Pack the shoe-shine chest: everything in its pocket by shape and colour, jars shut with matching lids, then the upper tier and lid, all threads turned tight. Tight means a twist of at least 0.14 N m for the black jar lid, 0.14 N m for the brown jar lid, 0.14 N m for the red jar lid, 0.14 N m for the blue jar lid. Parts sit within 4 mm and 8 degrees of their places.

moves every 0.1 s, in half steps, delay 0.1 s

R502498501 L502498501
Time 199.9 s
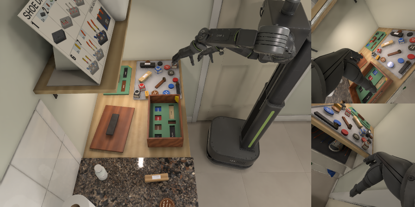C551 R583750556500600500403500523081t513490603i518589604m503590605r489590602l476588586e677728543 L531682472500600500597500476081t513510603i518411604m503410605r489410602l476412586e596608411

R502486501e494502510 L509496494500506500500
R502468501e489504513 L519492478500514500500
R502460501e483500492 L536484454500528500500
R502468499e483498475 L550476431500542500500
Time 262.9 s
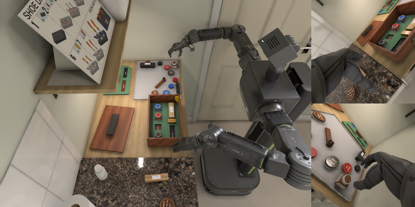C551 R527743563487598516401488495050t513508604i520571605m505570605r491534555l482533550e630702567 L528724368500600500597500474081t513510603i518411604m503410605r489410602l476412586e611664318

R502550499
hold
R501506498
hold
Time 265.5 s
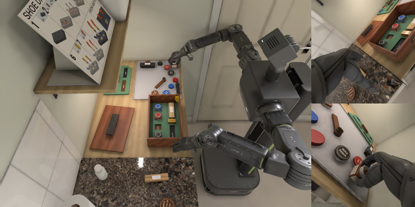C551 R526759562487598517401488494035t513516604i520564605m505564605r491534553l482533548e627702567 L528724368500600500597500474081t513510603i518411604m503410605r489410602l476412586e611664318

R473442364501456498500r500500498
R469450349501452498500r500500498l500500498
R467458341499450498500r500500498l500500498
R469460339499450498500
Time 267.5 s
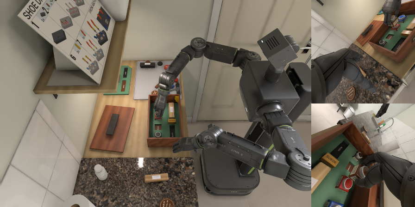C551 R498746434476597499490497401035t513516604i520563605m505563605r492535547l482535543e557691517 L528724367500600500597500474081t513510603i518411604m503410605r489410602l476412586e611664318

R491558449499484504500
R496556478
R499538496
hold
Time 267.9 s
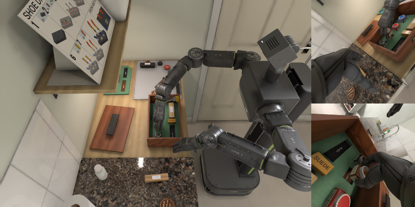C551 R496755424474597497500497400035t513516604i520563605m505563605r492535547l482535543e554700504 L528724367500600500597500474081t513510603i518411604m503410605r489410602l476412586e611664318

R502506501
hold
hold
R503498503
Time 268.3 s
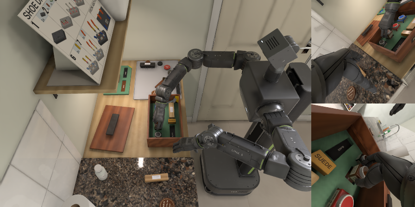C551 R496757424474596497500496400035t513515604i520563605m505563605r492535547l482535543e553702504 L528724367500600500597500474081t513510603i518411604m503410605r489410602l476412586e611664318

hold
hold
R502498506
hold
R503498505
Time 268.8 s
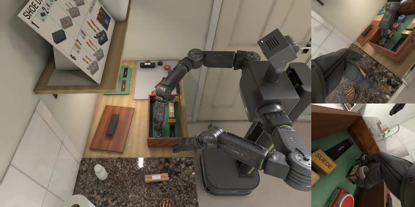C551 R496757425474596497500496400035t513515604i520563605m505563605r492535547l482535543e554702504 L528724367500600500597500474081t513510603i518411604m503410605r489410602l476412586e611664318

hold
hold
hold
R503504503502498501500
R504512501
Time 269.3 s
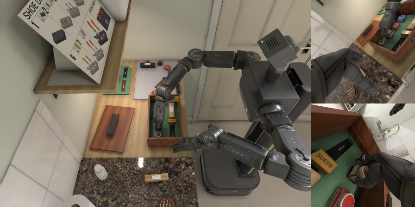C551 R496757425474596497500496400035t513515604i520563605m505563605r492535547l482535543e554702504 L528724367500600500597500474081t513510603i518411604m503410605r489410602l476412586e611664318

R508512498504498501500
R511506495
R509500496
R506500498498500501500
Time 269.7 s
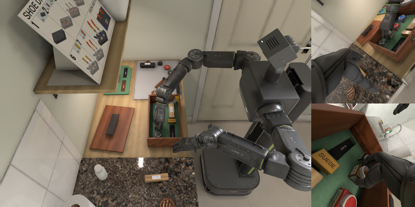C551 R496759425473596498501499400035t513515604i520563605m505563605r492535547l482535543e553702504 L528724367500600500597500474081t513510603i518411604m503410605r489410602l476412586e611664318

R501504502492500494500
R498508507487500489500
R496514509484500486500
R496518509487500489500
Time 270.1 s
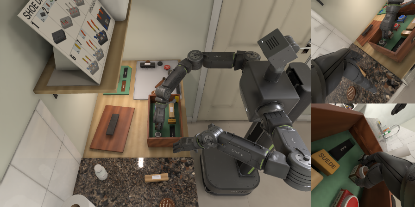C551 R496760425477597494501494400035t513515604i520563605m505563605r492535547l482535543e554704504 L528724367500600500597500474081t513510603i518411604m503410605r489410602l476412586e611664318

R498512509492500492500
hold
R501500504
hold
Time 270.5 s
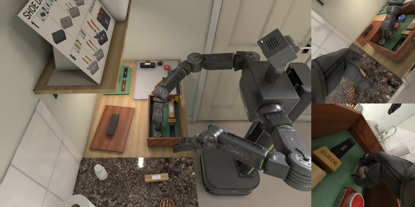C551 R496762425482598489500489401035t513515604i520563605m505563605r492535547l482535543e554709504 L528724367500600500597500474081t513510603i518411604m503410605r489410602l476412586e611664318

hold
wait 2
Rt501516497i500493499m499493499r500501500
R503496503t500506500i500498500m500497500r500501500
Rt500499500i500501500m500501500r500499500
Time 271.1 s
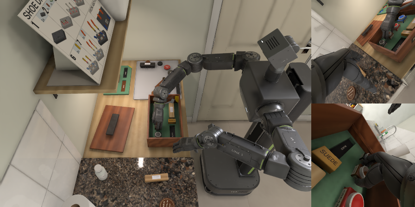C551 R496762425482598490500489401035t513515604i520563605m505563605r492536547l482535543e554709504 L528724367500600500597500474081t513510603i518411604m503410605r489410602l476412586e611664318

R503492503t500499500r500499500
R503472503t500498500i500502500m500502500e498482501
R503446503t500498500i500502500m500502500e497466503
R504408509t500494500i500506500m500505500r500500501l500500501e497446511
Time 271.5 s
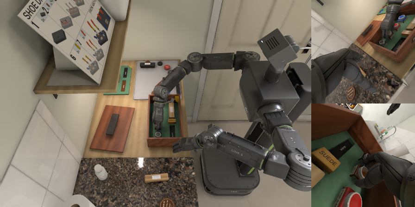C551 R496760426482598489500489401040t513513605i520565605m505565605r492535547l482535543e554708504 L528724367500600500597500474081t513510603i518411604m503410605r489410602l476412586e611664318

R507384519500502500500t500497500i500503500m500502500l501498502e500436525
R517388551499506498500t500497500i500503500m500503500r500499505l501498503e513436557
R529412588498512494500r500499504l500499504
R540448622498516492500l500500503
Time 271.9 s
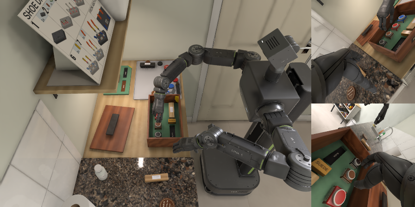C551 R497743430482598490498489401047t513509605i520569605m505569605r492534550l482533546e554698509 L528724367500600500597500474081t513510603i518411604m503410605r489410602l476412586e611664318

R546476645499518490500r500500502l500499502
R548492655499520490500l501499502e568488627
R549498659499520490500r500500502l500500501
R549500659499522490500l500500501
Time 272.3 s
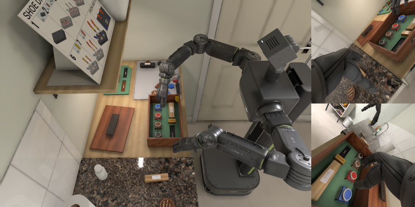C551 R504738453485598491487489401048t513509605i520570605m505570605r492534553l482532549e563694529 L528724368500600500597500474081t513510603i518411604m503410605r489410602l476412586e611664318

R551500658501522489500r500500502
R551502658501522489500l500500501e597504595
R551502658501520489500r500500502e598500582
R549502659501520489500
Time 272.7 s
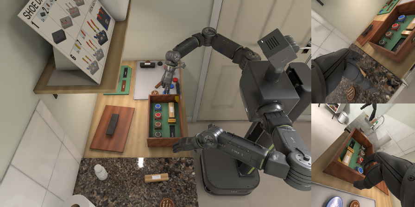C551 R512738479489599492474490404048t513509605i520570605m505570605r492534555l482532550e578694548 L528724368500600500597500474081t513510603i518411604m503410605r489410602l476412586e611665318

R549500659502520491500
R549500659501522489500
R549504659502522491500
R546522647502520491500
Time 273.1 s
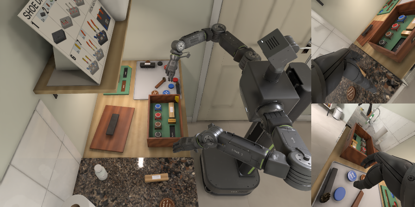C551 R520738505493600494462491408048t513509605i520570605m505570605r492534556l482533550e596695559 L528724368500600500597500474081t513510603i518411604m503410605r489410602l476412586e611665318

R542544630502518491500
R530582593502512493500
R519610557503508495500e518518506
R509610527e496516499
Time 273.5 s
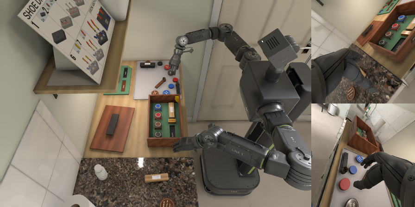C551 R527747525497600494454493412048t513509605i520570605m505570605r492534556l482533550e608698564 L529723368500600500597500474081t513510603i518411604m503410605r489410602l476412586e611665318

R504588509e491508498
R504554501e491508496
R504524499
hold
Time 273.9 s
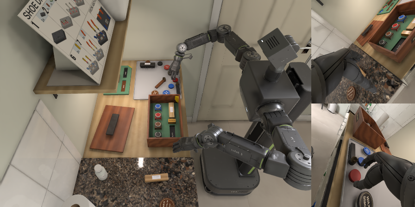C551 R527761528498600495453494412048t513509605i520570605m505570605r492534556l482533550e608700564 L528724368500600500597500474081t513510603i518411604m503410605r489410602l476412586e611664318

hold
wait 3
R501498498
R501498496
hold
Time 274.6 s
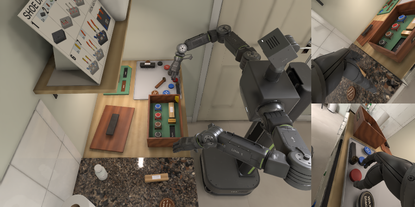C551 R527761528497600495453495412048t513509605i520570605m505570605r492534556l482533550e608701564 L528724368500600500597500474081t513510603i518411604m503410605r489410602l476412586e611664318

hold
hold
R504512499
R504524499
R504532499
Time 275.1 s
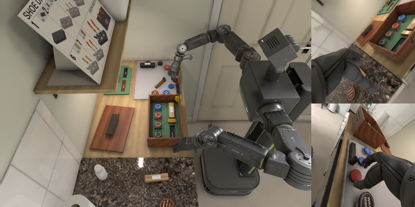C551 R527761527497600495453495412048t513509605i520570605m505570605r492534556l482533550e608701564 L528724368500600500597500474081t513510603i518411604m503410605r489410602l476412586e611664318

R502530499t500502500i500497500m500497500
R502522499t500508500i500495500m500495500
R502512499t500510500
Rt500504500i500495500m500495500
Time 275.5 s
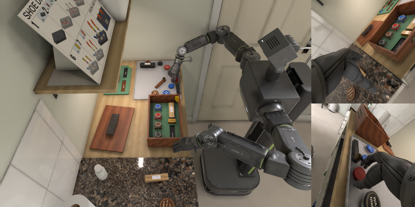C551 R527767527497600495453495412044t513511605i520567605m505567605r492534556l482533550e607702564 L528724368500600500597500474081t513510603i518411604m503410605r489410602l476412586e611664318

R502502499t500504500i500495500m500495500
Rt500500499i499500500m500499500
R502498499t501508498i499498499m500498499r500500499
R502478499t501515497i499495499m500495498r500500497l501500498
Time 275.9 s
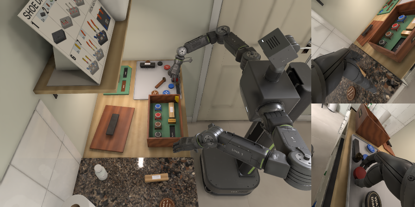C551 R527767527497600496453495412036t512514605i520563605m505563605r492534556l482533550e606702564 L529724368500600500597500474081t513510603i518411604m503410605r489410602l476412586e611664318

R502448499t501519496i499492499m500493498
R501404498t501517497m500492498
R500376494i499490499m500491498r500500498l501500498
R492370471500494500500i499490498r500500498
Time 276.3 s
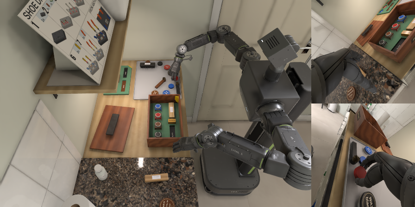C551 R527760527497600495453495412033t513518604i520563605m505564605r492534553l482533548e608701564 L528724368500600500597500474081t513510603i518411604m503410605r489410602l476412586e611664318

R481384443499488498500r500500498l501500498
R467422405499482498500t501517496r500500498l500500498e431474474
R453456376500476500500e408474462
R448482356500472500500r500500498l500500498
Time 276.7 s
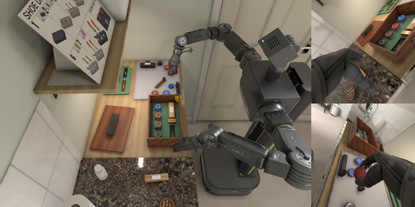C551 R525741519498600495457495410033t512517604i520562605m505563605r492534551l483533546e604697563 L529723368500600500597500474081t513510603i518411604m503410605r489410602l476412586e611664318

R446494347500470500500
R447498344500470500500
R447500344500470500500t502518496r499501498l500501499
R447500344499470502500e384498396
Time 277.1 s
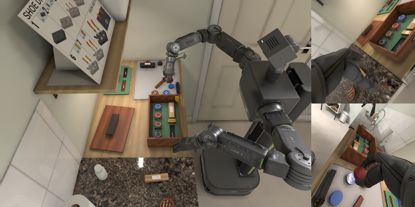C551 R515739495499600495473495404033t512517604i520562605m505563605r492534549l483533544e585694553 L528724368500600500597500474081t513510603i518411604m503410605r489410602l476412586e611664318

R447500344499470502500e394500387
R445500345499470502500e398502369
R445500345498470501500e407510355
R447508351499472502500e416514344
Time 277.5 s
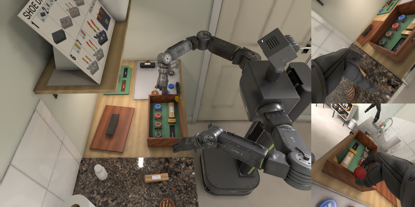C551 R505739469500600495490495401033t512517604i520562605m505563605r491534548l482534543e567694535 L528724368500600500597500474081t513510603i518411604m503410605r489410602l476412586e611664318

R452518362499474502500e435522343
R465544397499480502500e457530373
R481566435
R492574471
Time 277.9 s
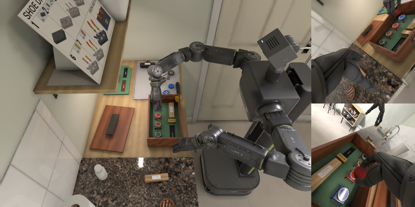C551 R497742446501600495506495400033t512517604i520562605m505563605r491534548l482534543e555697511 L528724367500600500597500474081t513510603i518411604m503410605r489410602l476412586e611664318

R498566492
R501544502
hold
hold
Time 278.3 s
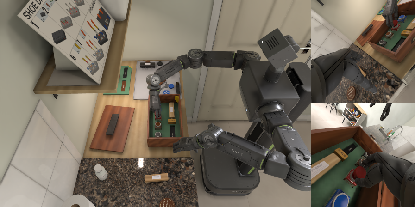C551 R495753442501600495508495400033t512517604i520562605m505563605r491534548l482534543e554703505 L528724368500600500597500474081t513510603i518411604m503410605r489410602l476412586e611664318

hold
hold
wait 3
R503498505
hold
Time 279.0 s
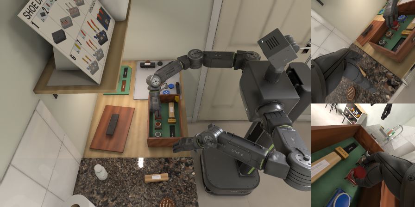C551 R495754442501600495508495400033t512517604i520562605m505563605r491534548l482534543e554703505 L528724367500600500597500474081t513510603i518411604m503410605r489410602l476412586e611664318

hold
hold
hold
R505506503498498501500
R505512503498498499500
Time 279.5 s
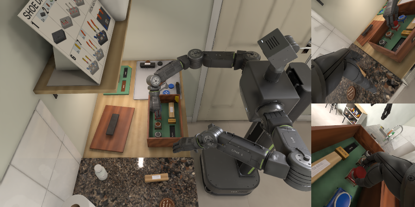C551 R495754442500600495508495400033t512517604i520562605m505563605r491534548l482534543e554703505 L528724367500600500597500474081t513510603i518411604m503410605r489410602l476412586e611664318

R505516503
R503514503498502499500
R502510501500514500500
R502504501500530500500
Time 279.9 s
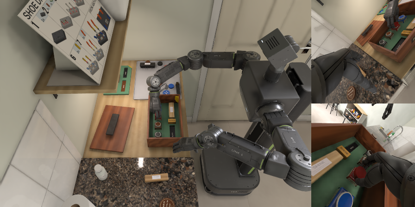C551 R496756442501600494508494401033t512517604i520562605m505563605r491534548l482534543e554705505 L528724367500600500597500474081t513510603i518411604m503410605r489410602l476412586e611664318

R502500501500552500500e511478549
R503500503500570500500
R503500503500582500500
R504502501498586501500
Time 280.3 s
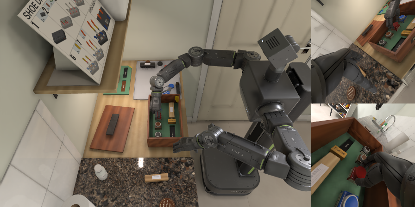C551 R496757442500600494483494402033t512517604i520562605m505563605r491534548l482534543e556702512 L528724367500600500597500474081t513510603i518411604m503410605r489410602l476412586e611664318

R504502501498588501500e507402504
R504500499498588501500
R504502501498584499500e504398458
R504502501498582499500e500452469
